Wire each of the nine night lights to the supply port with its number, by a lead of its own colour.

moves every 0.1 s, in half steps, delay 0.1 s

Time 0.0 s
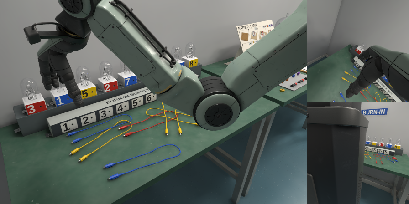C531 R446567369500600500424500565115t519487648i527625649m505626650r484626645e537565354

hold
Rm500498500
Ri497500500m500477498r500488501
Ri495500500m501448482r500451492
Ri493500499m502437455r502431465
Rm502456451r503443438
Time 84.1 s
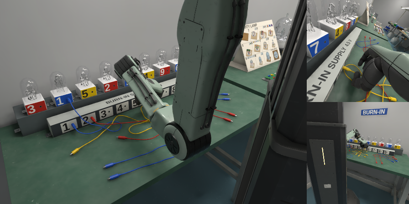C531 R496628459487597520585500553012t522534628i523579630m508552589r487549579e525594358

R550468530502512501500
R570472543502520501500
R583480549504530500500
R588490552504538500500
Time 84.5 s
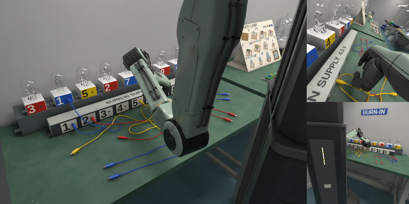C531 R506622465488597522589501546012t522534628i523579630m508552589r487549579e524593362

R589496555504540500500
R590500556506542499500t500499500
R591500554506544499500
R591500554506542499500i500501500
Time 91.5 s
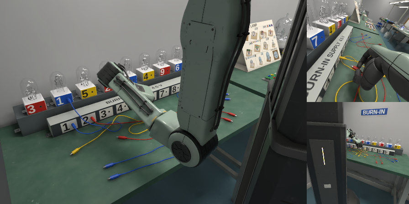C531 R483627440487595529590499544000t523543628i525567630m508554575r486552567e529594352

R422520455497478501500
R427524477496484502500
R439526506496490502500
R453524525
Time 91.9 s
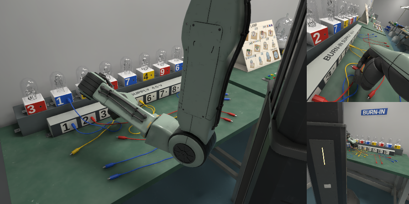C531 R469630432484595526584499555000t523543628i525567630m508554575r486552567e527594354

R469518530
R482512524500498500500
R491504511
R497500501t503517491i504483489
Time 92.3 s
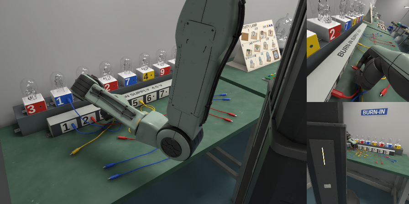C531 R461635438483595525582500557000t523544628i525567630m508554575r486552567e520593358

Rt502512494i503487492m500500499r500500499
Rt502508496i502491494r500501499
R499500502498500499500t502507497
R500500504495496497500
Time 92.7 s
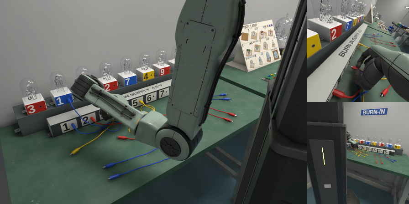C531 R461635438483595524582500557000t523543628i526567630m508554575r486553566e520593358

R497500508492494495500i501492495m500500501r500499501
R495500508492494495500
R494498510493496496500
R494500510
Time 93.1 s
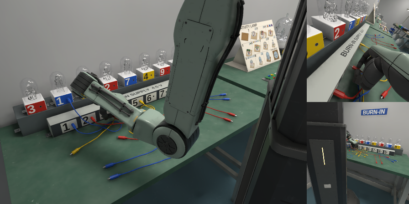C531 R460635439486597518580500561000t523543628i525567630m508554575r486552567e517593360

R492500509498504499500
R490498508500506500500
R490498508500504500500t502509496i502491494
R494500506500502500500t502511495i502489493
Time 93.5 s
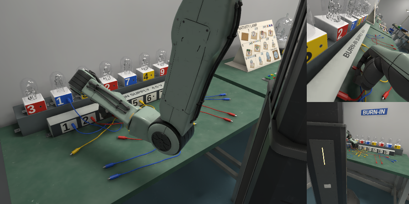C531 R459635441487598517581500559000t523543628i525567630m508554575r486552567e515592362

Rt503513494i503487492
Rt503515493i503486491
Rt503516492i501483488
Rt504517491i498480485
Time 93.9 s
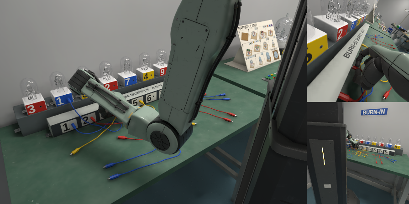C531 R459635441487598517582501558000t522544628i529568631m508554576r486552567e514592363

Ri503481487
Ri504482488
R508500495500498500500
R513500487500496500500
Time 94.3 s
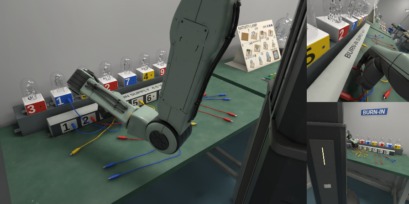C531 R458634441487598518581500558000t522544628i525567630m508554576r486552567e515592362

R515500484500496500500
R514500483500496500500t505516492i504483489
R508500488t504512494i503487491m500500499r500501499
Rt504507497i502491494
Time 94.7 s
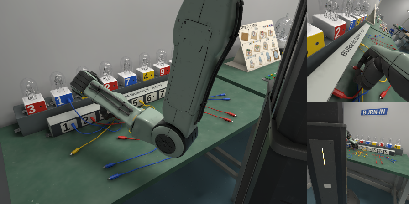C531 R461634438486598517579500561000t522544628i525567630m508554576r486552567e518593360

Rt503506498i502492495
hold
Rt502507497m500500501r500499501
hold
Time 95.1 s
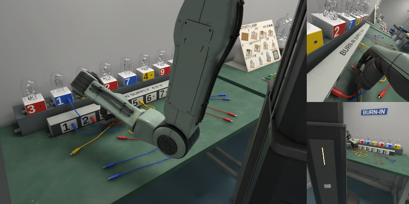C531 R461635438486598517579500561000t524543629i525567630m508554575r486553566e519593359

hold
R496502509495500497500
R492502516493502493500
R490500515
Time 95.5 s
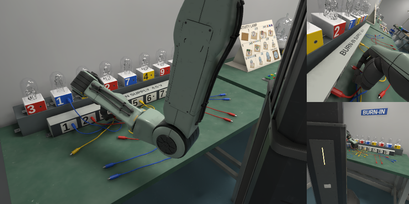C531 R461635438487598516579500561000t524543629i525567630m508554576r486552567e517593360

R491500511498502499500
R492500509500506500500
R492498509500506500500t502508496i501491494
Rt503511495i502489493
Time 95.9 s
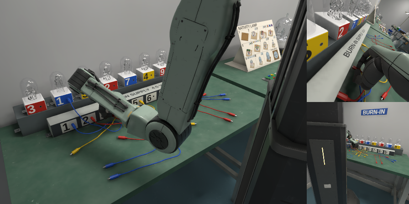C531 R460635441490599514581500559000t524543629i525567630m508554576r486552567e513592363

Rt502513494i503487492
Rt502515492i503485490
Rt503517491i499483488
hold
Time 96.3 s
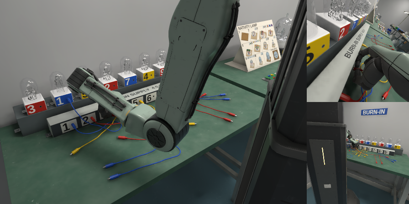C531 R459635441490599514582500558000t522543629i531566630m508554576r486552567e512592364

Rt504513493i501488492m500500499r500501499
Rt502509495i501493496
Ri501492495
Rt502510494i501491494r500500501
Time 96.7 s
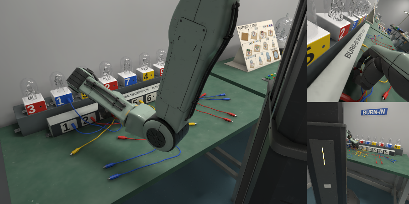C531 R459635442490599514582500558000t524542630i526567630m508554575r486553566e512592364

Rt502511494i501491495m500500501r500499501
hold
R496500502500502500500
R494498506
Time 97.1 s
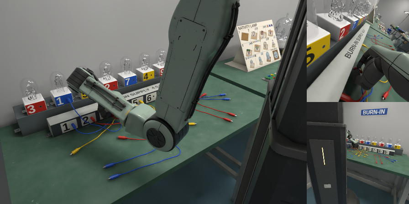C531 R459635442490599514582500558000t525542630i525567630m508554575r486552567e512592364

R492498509500502500500t501513493i502489494
R491500511498502499500t502515491i503487492
R491498511t502518490i503485490
R491498511498502499500t503520488i504483488
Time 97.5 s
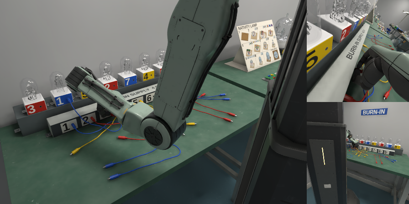C531 R457635443491599513583500556000t524542629i525567630m508554576r486552567e509591366

R491498506t503522486i504480486
R492496505t502525485i504477485
hold
hold
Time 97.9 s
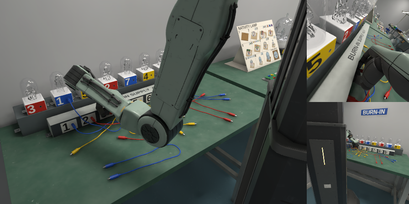C531 R457634444492599513583500555000t523543629i525567631m508554576r486552567e508591367

Rt503525484i505476483
hold
hold
hold
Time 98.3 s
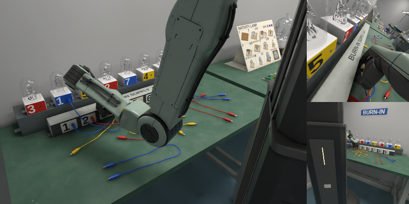C531 R456634444492599513583500555000t522544629i525568632m508554576r486552567e508591367

R499500502i505475482
Rt503517489i504482487m500499503r500499503
Rt501502498i500497495m500498509r500499506
Rt501492500i499509498m500499508r500496509
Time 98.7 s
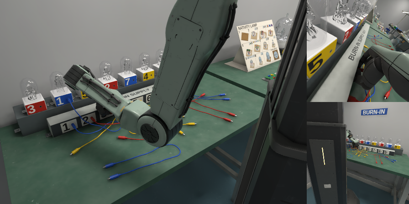C531 R456634444491599513583500556000t522544629i524568632m508554576r486551568e508591367

Rt501490501i499511499m500498506r500497509
Rt501490501m500500503r500499507
Rt500495500i500503500m500500505r500501503
hold
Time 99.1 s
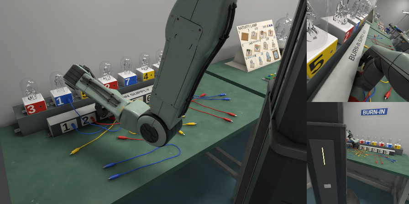C531 R456634444491599513583500556012t522534629i523579631m508552586r487548580e508591367

R501498498
R506490494t500501500
R511480486
R518478476
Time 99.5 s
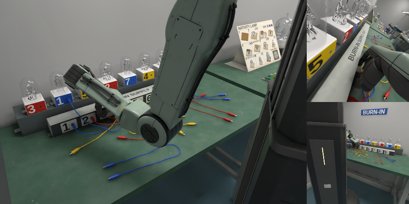C531 R457632443491599513583500556013t522534629i524579630m508552589r487549580e509591366

R521478471
R520482472
R517488478498500499500
R508494488
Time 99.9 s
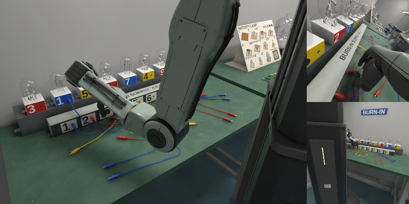C531 R461628437491599513583500556012t522534629i524579630m508552589r487549580e513592363

R502498497
hold
hold
hold
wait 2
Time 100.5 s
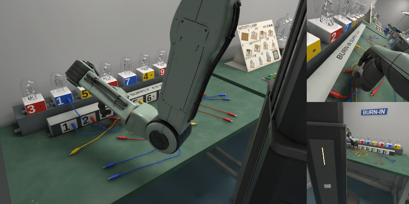C531 R462627436492599512583500556012t522534629i524579630m508552589r487549580e514592363

R499506502503490502500
R498512506507480504500
R497516508509472508500
R499518509511468509500
